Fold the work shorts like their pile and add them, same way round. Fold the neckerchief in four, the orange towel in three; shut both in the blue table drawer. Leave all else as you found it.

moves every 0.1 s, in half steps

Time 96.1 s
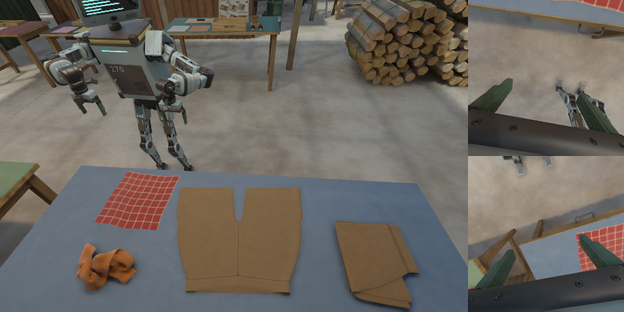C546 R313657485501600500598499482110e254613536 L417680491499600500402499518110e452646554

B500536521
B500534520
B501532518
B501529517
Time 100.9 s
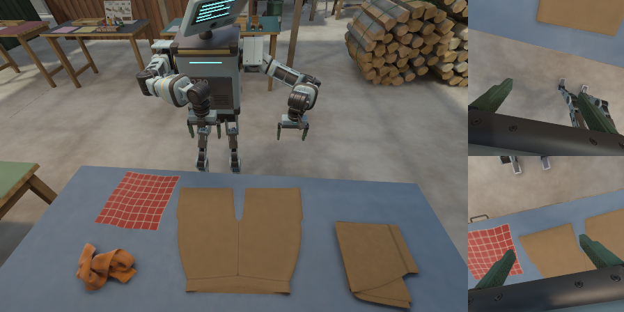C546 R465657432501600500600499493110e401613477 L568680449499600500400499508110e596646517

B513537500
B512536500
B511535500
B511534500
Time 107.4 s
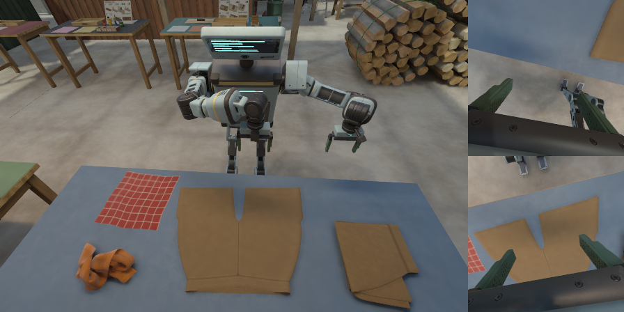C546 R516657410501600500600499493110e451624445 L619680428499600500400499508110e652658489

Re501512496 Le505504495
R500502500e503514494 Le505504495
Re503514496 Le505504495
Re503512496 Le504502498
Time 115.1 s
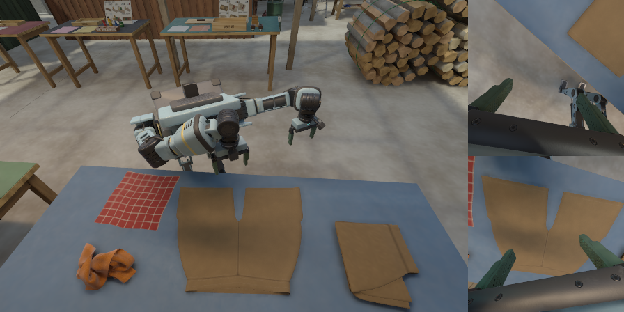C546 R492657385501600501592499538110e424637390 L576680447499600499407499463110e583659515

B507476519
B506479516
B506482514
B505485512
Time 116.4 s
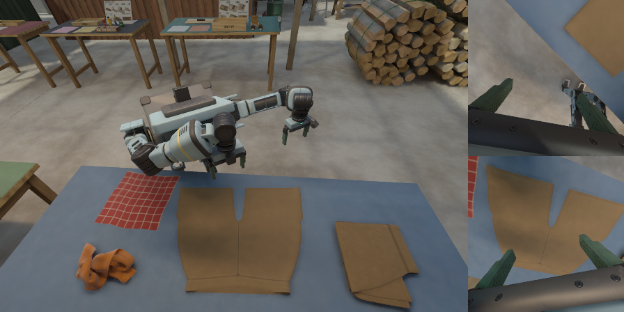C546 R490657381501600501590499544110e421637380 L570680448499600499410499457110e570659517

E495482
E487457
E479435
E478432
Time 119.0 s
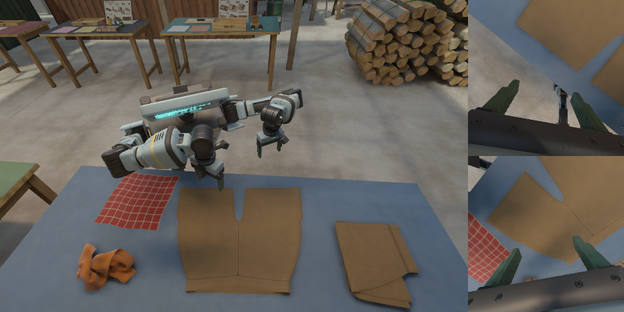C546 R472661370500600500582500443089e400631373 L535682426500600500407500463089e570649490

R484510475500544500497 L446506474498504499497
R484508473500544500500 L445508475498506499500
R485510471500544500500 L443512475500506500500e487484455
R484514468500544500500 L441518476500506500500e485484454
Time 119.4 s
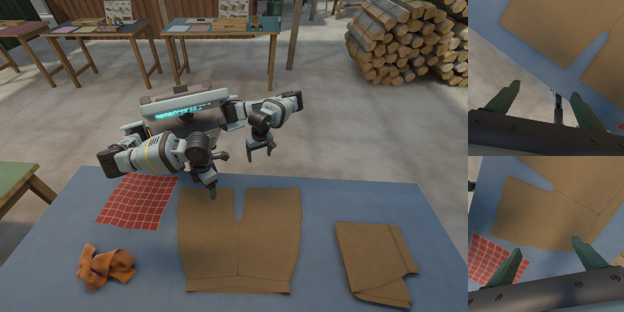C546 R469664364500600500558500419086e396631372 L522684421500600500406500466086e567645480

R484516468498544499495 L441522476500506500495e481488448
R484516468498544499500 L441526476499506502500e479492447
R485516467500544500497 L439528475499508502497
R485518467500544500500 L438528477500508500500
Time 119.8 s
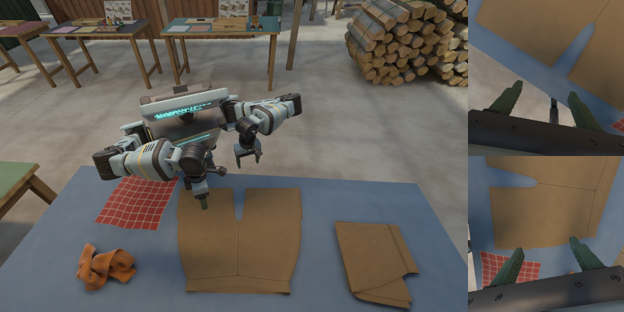C546 R466667357500600500528500404078e393632371 L509689415500600500404500471078e563643468

R485520465498544499497 L438530477500506500497
R485520465498544499500 L437532479499506502500
R485522465500544500500 L439532482497506501500
R486524463500544500500 L438532483498506499500e467496450
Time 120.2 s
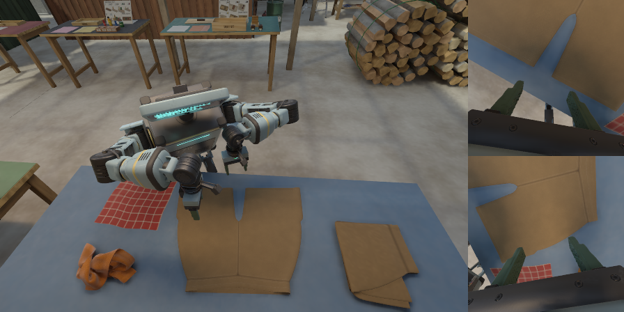C546 R463671350500600500499500400075e390633369 L497695411500600500403500474075e557644456

R484524462500544500495 L437530485500506500495
R486524463498544499500 L438528488500508500500
R489526462496544499497 L440526490500508500497
R491526460494542493500 L440524495
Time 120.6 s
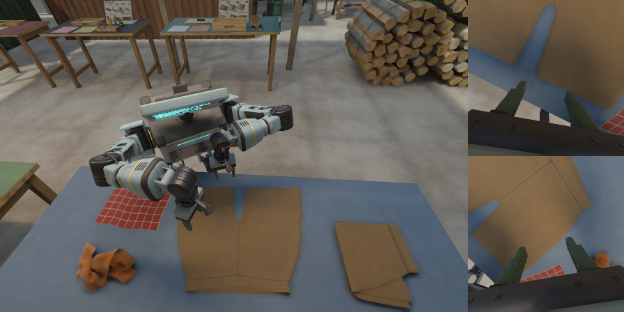C546 R459677341500600499462499408067e389636368 L482702408501600500402501480067e548644444

R492528459491540490497e476504495 L440522495499504502497
R492532459487540489500 L439520497
R494534457485540488500 L441520497500504500500e454500462
R495538456485540488500 L441520499500506500500e451494465
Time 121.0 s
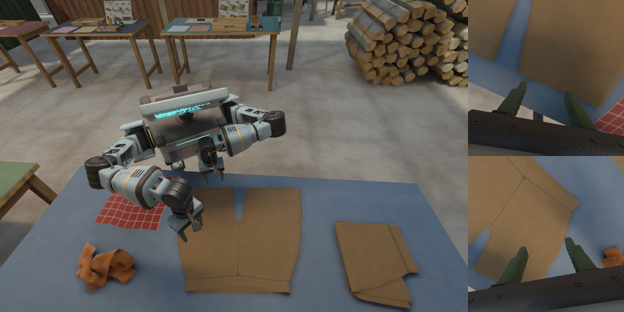C546 R458684332506599490435496424064e384637366 L468707407500600501402500483064e538644435

R496538454487540489495 L441518499498506499495e451502465
R496540454487540489500 L440518501e451508465
R496544454485540488497 L439520503499504502497e450506469
R496548454485540488500 L438522505499504502500e446502472
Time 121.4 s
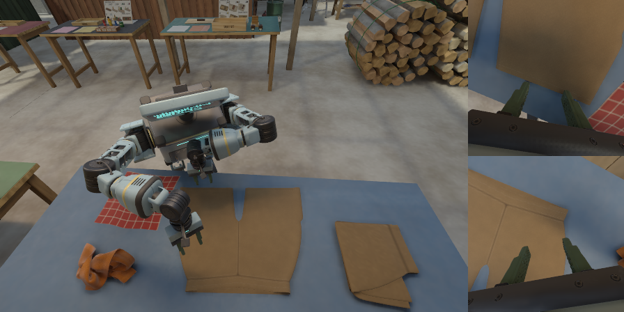C546 R457692323510597479417496445056e381641365 L456710408501600500401501486056e527645428

R495552456487540489496 L437524504500504500496
R496554454484540490500 L436524506500504500500
R496560454484540492496 L435528508499502502496
R498568454483540494500 L433532509
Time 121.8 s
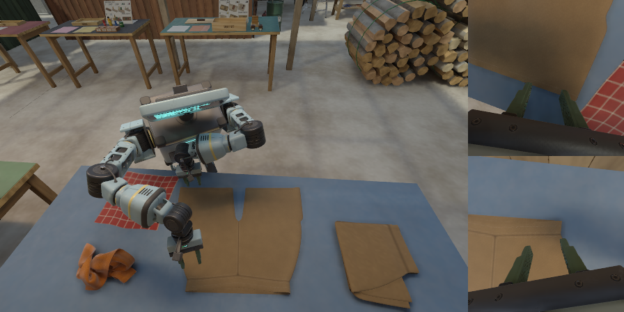C546 R456705311508593464403499477048e383646363 L441716409500600500401500488048e514647422

R499570457482538496500 L437532509
R499546474488524498500 L462520505e467522486
L487506501e493530491
L497498501e503536492
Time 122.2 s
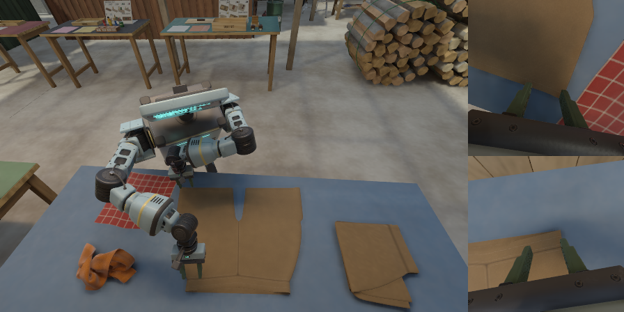C546 R455715305502590456400500495048e387650362 L432720410500600500401500488048e506652418

R500508496498504499497 L493502502500502500497e496534492
R499526485494512500500 L480510503e484524492
R500534483494514500500 L475514506500500500500
hold
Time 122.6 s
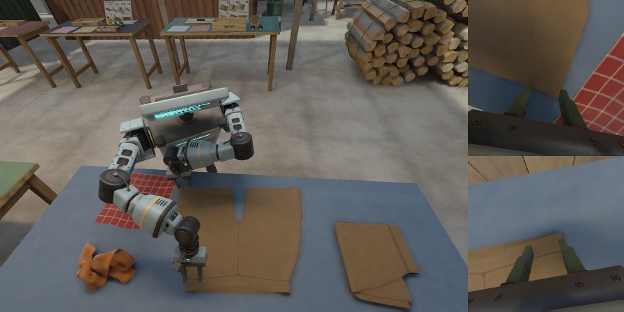C546 R456719303499588453400500502045e390652362 L428722411500600501401500489045e504658416

L497502501
R500498500
hold
hold
hold
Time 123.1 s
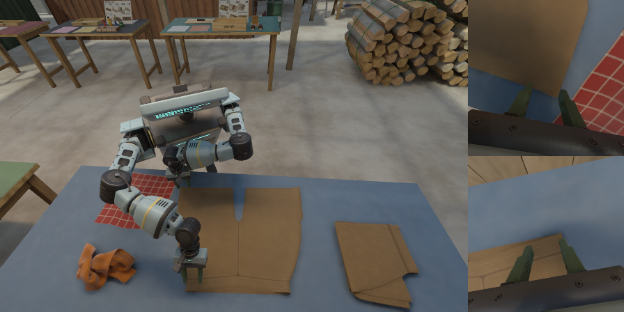C546 R456720303499588453400500503045e390653362 L428722411500600500401500489045e503658416

R498508499 L498506499
R496516499 L498514499500502500500
R496526499500502500500 L496522500500504500500
R497532497 L496528500500506500500
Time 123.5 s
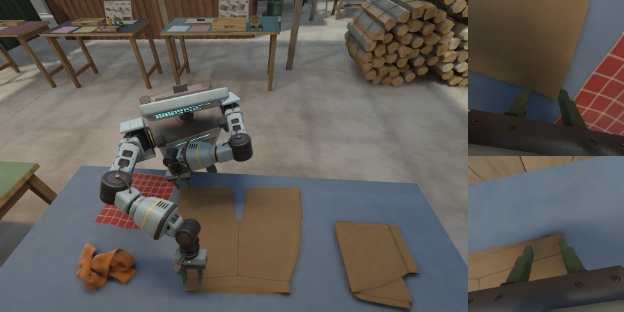C546 R455723302498588453400500503045e390654362 L427725411500600500400500490045e503660416

R497536497 L496530500
R496534499500502500500 L496530499499504502500
R496526499e509508499 L496524499499504502500
R498520499 L498518499498504499500
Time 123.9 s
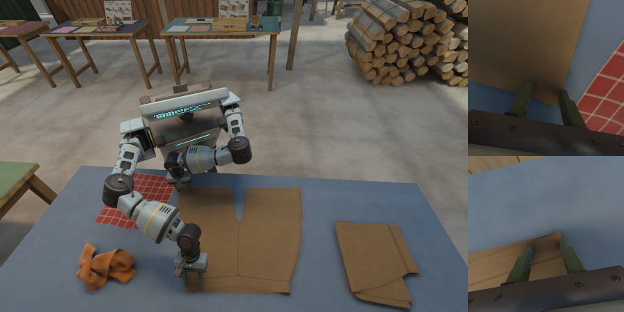C546 R454730302498588453400500505045e391657361 L427731411499600500400499493045e502663415

R500510500 L497510501
L497502501500500500500
L500500500
R500500500
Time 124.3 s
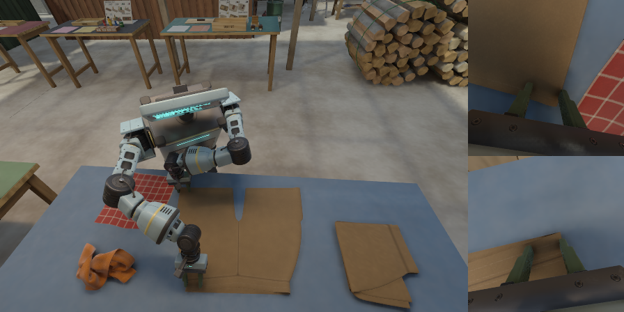C546 R454731302498588453400500504045e391658361 L426733411500600500400500494045e501664415

hold
R500502500 L500502500
R499504497 L500504500
R500506496 L500504500
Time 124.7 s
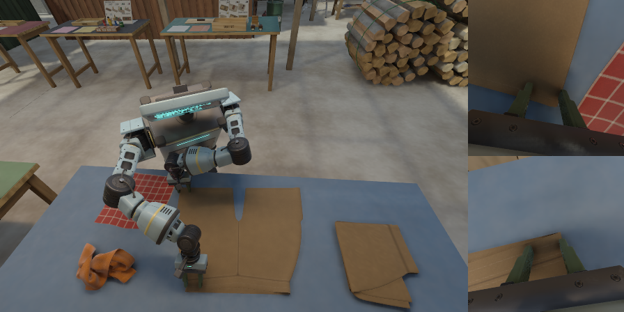C546 R454732302498588453400500504045e391658361 L426733411500600500400500494045e501664415

R500506496 L500506500
R499506497 L500506500
L501506498
R499506497 L501506498
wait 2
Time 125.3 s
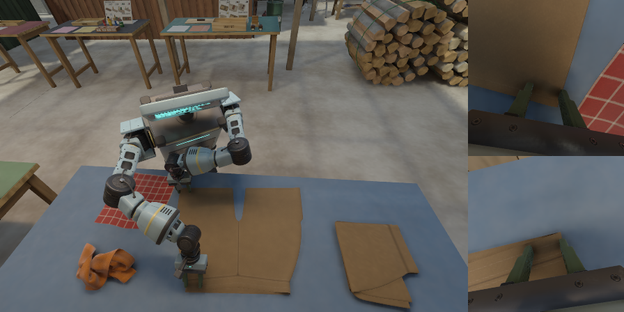C546 R454732302498588453400500504045e391658361 L426734411500600500400500494045e501665415

R499508497500500500490 L500506500500500500490
R499508497500500500490 L500506500500500500490
R499506497501500503497 L501506498501500498497
R497508497501500503504 L501506498501500498504
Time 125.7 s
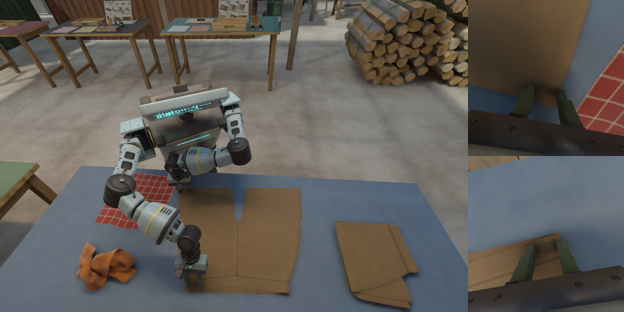C546 R454732301498588453400500504037e391658361 L426734411500600500400500494038e501665415

R497508497499500502494 L500506500500500500492
R498508499500500500490 L500506500500500500490
R498508499502502501496 L503506499501500498497
R496508499501502503503 L503504499501500498503
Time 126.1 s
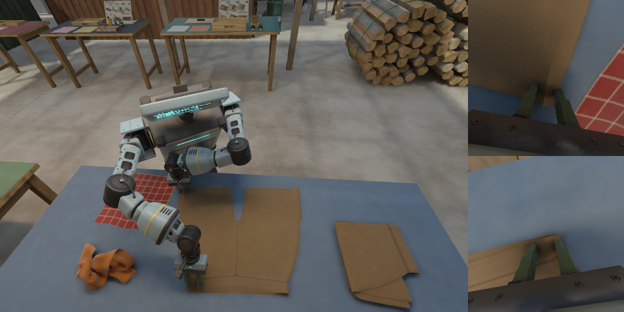C546 R454732301498588453400500505033e391659361 L426734411500600500400500494033e501665415

R499508497499500502493 L502506501500500500494
R499508497500500500490 L500506500500500500490
R498508499502500501490
R496508499502500501504 L503506499501500498504
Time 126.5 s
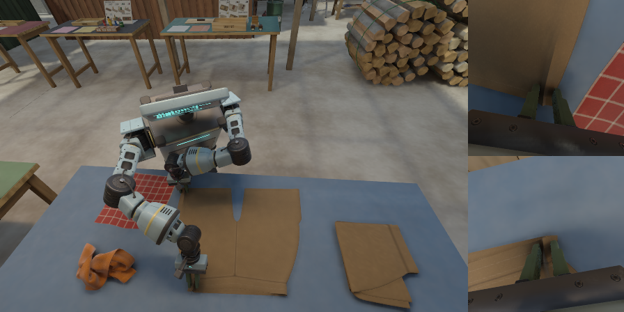C546 R454732301498588453400501504018e391659361 L426734411500600500400500494023e501665415

hold
L503506499500500500500
R501508498499500502490 L500506500500500500490
R501508498499500502490 L500504500500500500490
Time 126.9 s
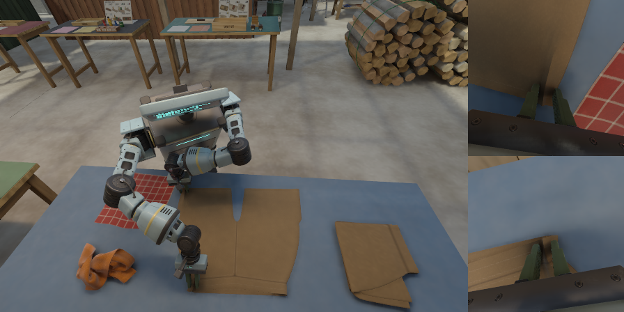C546 R454732301498588452400500504017e391659361 L426734411500600500400500494018e501665415

L501506498500500500495
R496508499502500501504 L503506499500500500504
R498508499502500501496 L503506499500500500493
R498508499502500501490 L500506500501500498490
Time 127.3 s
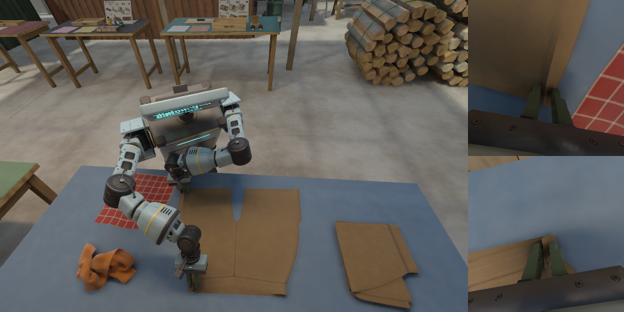C546 R454732301498588453400500504012e391659361 L426734411499600499400499494013e502665415

hold
R497508497500500500503 L500506500500500500503
R499508497499500502497 L502506501500500500497
R498508499
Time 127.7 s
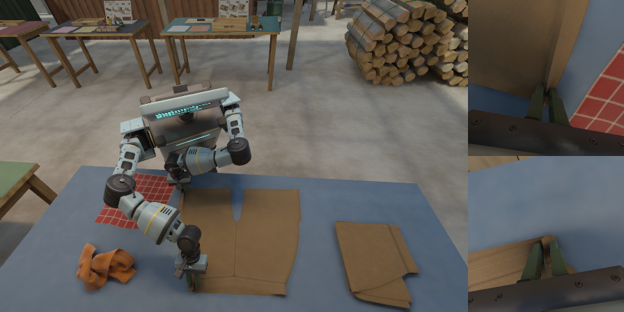C546 R454732301498588453400500504009e391659361 L426734411500600499400500494008e501665415

hold
hold
R497508497502500501495 L500506500502500501495
hold
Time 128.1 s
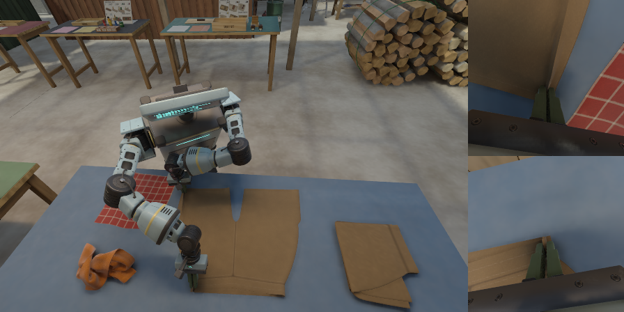C546 R454732301498588453400500504005e392659361 L426734411500600500400500494003e501665415

L500506500500500500500
hold
hold
R498508499
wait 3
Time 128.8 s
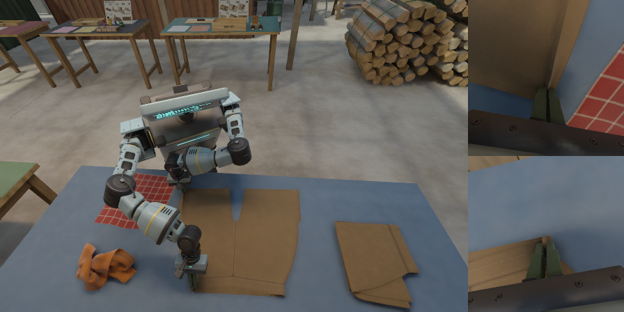C546 R454732301498588453400500504005e392659361 L426734411500600499400500494003e501665415

R499502497 L504494500
R503494499500500504500 L511482500501500503500
R507482498500500506500 L517466500502500505500
R509472499500500506500 L523454500502500507500
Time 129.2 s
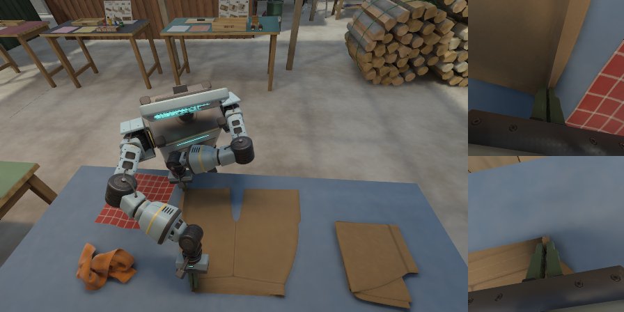C546 R455729301496588453400497504005e393658362 L429728411497600500400497494002e505663416

R509470499500500506500 L526452499500500506500
R511474500502500507500 L529454498500500506500
R511476500502498507500 L529454498502498507500
R511476500499498508500 L530454498502498507500
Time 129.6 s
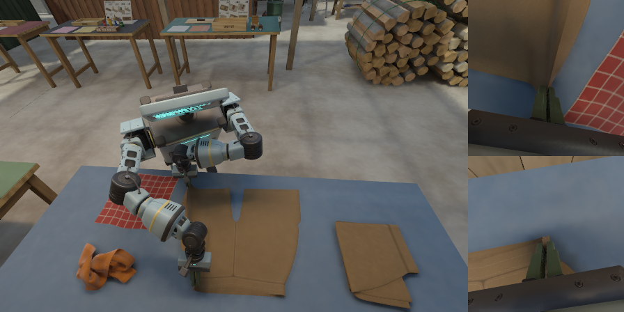C546 R457724301492588454400492503005e397656363 L435718410491600500401491493002e514660419

R511476500499498508500 L532456499499500508500
R511478500500498506500 L535458498499500508500e549482522
R511480500500496506500 L535458498501498509500
R511482500500496506500 L534458495501498509500
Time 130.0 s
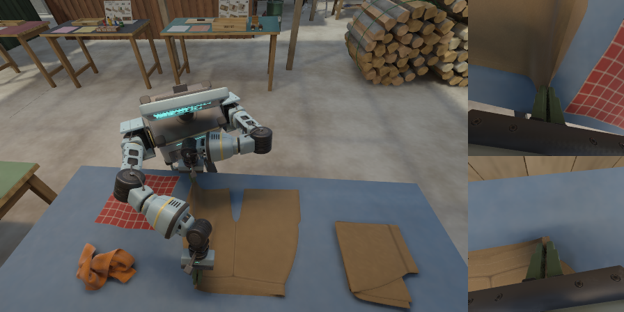C546 R460719301488588453401487501005e401654364 L443708410485599499401485493002e525656423

R509486499500498506500 L536462496500500506500
R511486500500498506500 L537464497500500506500
R508490501500498506500 L530470498500500506500
R506492500500498504500 L522480498500500504500
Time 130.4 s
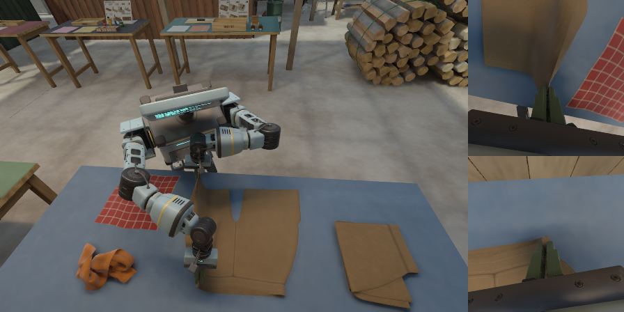C546 R462716302485587453401483500005e405654366 L450701409480598499402480493002e534655428

L511490498501500503500
hold
L500500500
R500500500499500502500
hold
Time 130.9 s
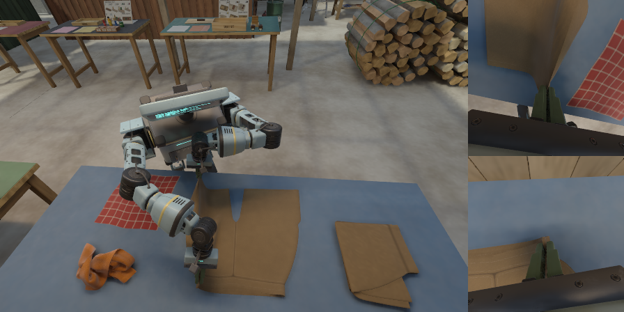C546 R462716301485587453402482499005e406654366 L451700409479598499402479493002e535655430

hold
hold
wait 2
B501503499
B502506498
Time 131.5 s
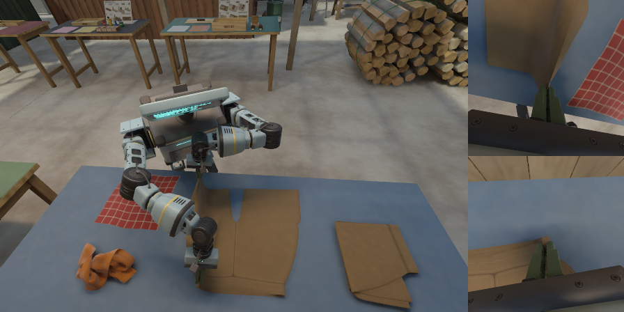C546 R462716301484587453402482500005e406654366 L452700409480598499402480493002e536655429

B503509497
B504512495
B505515494
B506518493
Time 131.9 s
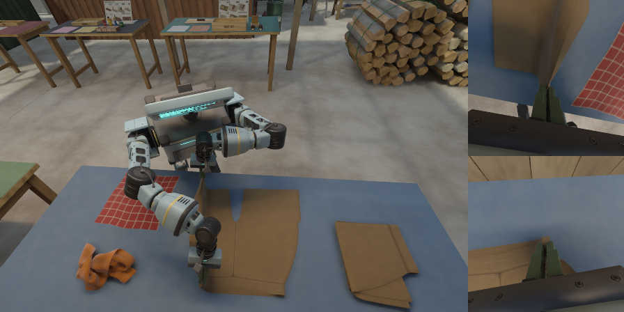C546 R465716302484587454402482501005e410654367 L457700409480598499402480494002e540655429

B506520492
B507523491
B509526490
B510528489
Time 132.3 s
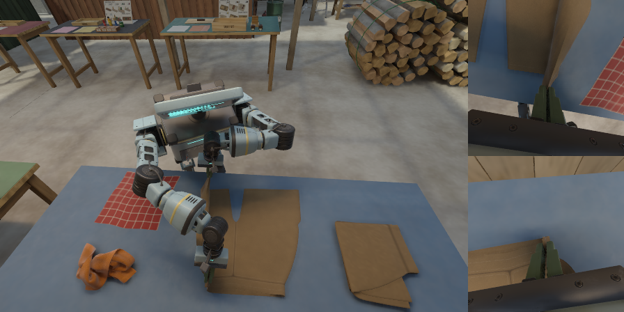C546 R471716302482587454402482504005e417654369 L465700410480598500402480497002e549655427

B510530489
B511532488
B511534487
B512536486
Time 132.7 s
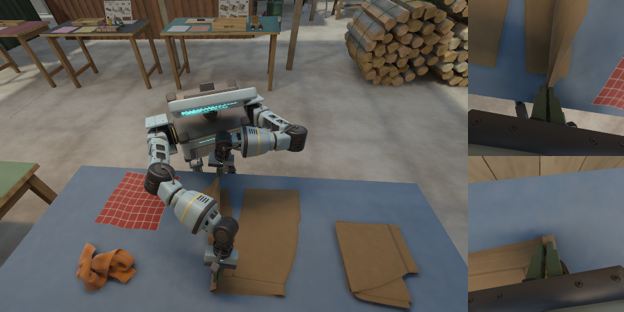C546 R479716302481587455402482508005e427654371 L477701410480598501402479501002e561655424

B512537486
B513538486
B513538485
B513538485
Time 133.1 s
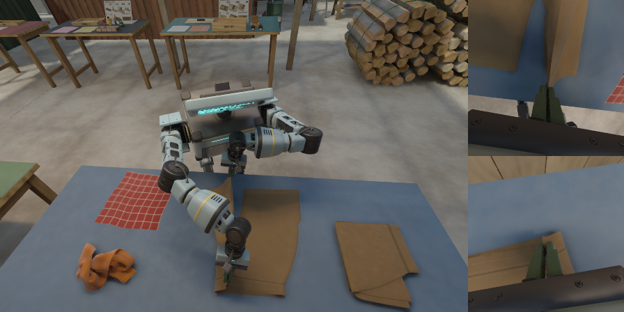C546 R488716302479587456402482512005e439654373 L491701410479598502402479505002e575655420

B513539485
B513539485
B513539485
B513538485
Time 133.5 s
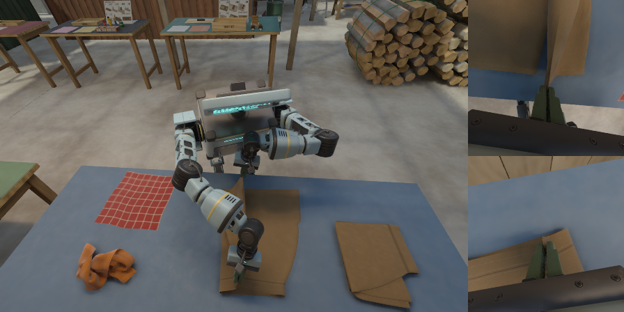C546 R496716302477587457403482516005e452654375 L504701410480598503403479509002e590655416

B513537486
B512536486
B512535487
B511534487
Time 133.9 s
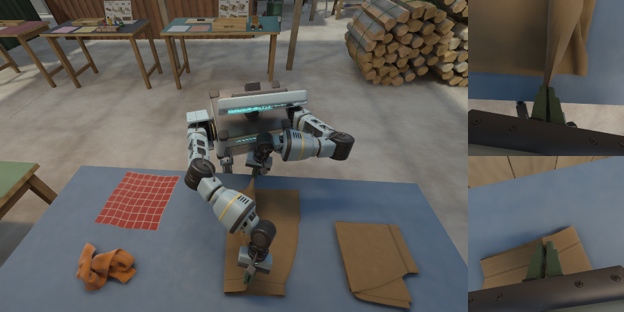C546 R506716301475587458404482520005e464654376 L519700408480598504403479514002e604655411

B510532488
B510529488
B509527489
B508525490
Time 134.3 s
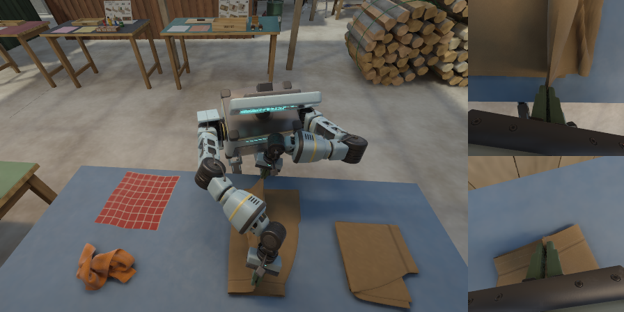C546 R513716300473587459405482524005e474654376 L529701407480598504404479517002e614655406

B508523492
B507520493
B505517494
B504513494
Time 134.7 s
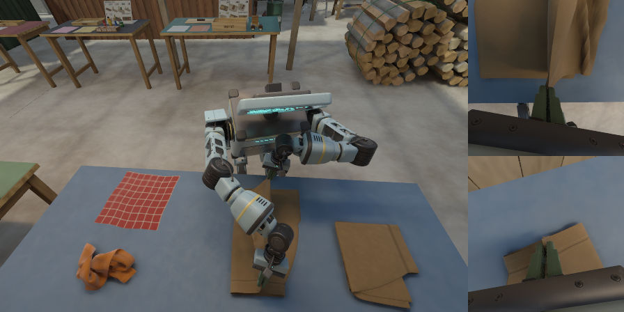C546 R517716299472587459405482525005e480654376 L536701405480598505404479519002e622655403

B504510496
B503508497
B501505498
hold
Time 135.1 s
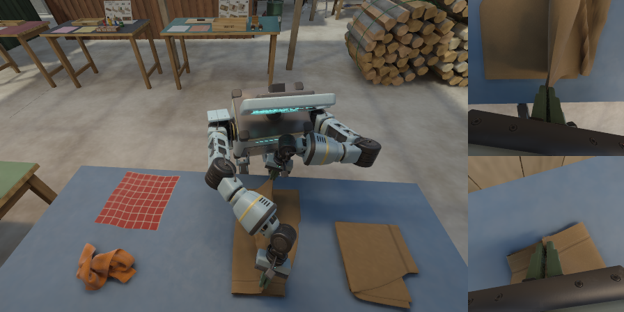C546 R519716299472587460405482527005e483654376 L539701405480598505404479520002e625655401

hold
hold
hold
hold
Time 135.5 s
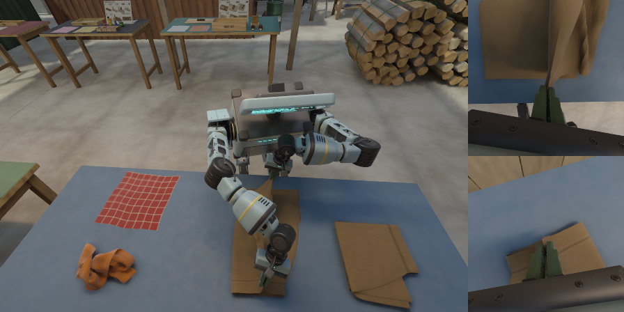C546 R518716299472587460405482526005e483654376 L538701405480598505404479520002e625655402

hold
hold
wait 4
R504502500500498502500 L510506501500500504500
R510506501502498506500 L520512501501498508500
